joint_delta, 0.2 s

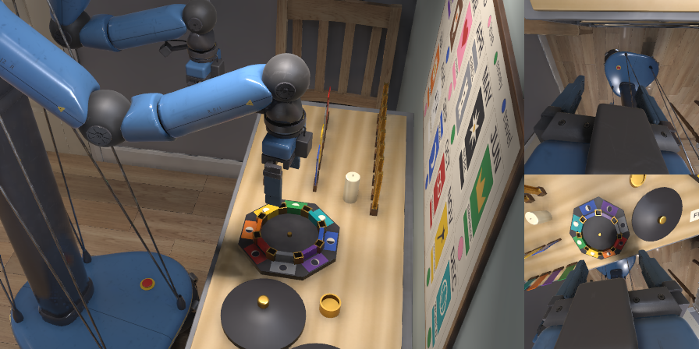R joints -17 35 79 0 -114 17, 601 -59 223, 0 0 -100, 0 -100 0, 94. L joints 9 -21 128 0 -108 -9, 298 250 111, 0 0 -100, 0 -100 0, 94. Torso joints 840. Base. Camera 847 -810 989, -26 68 -69, 94 35 0

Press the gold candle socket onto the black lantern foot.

R500500500500500500500 B533507524
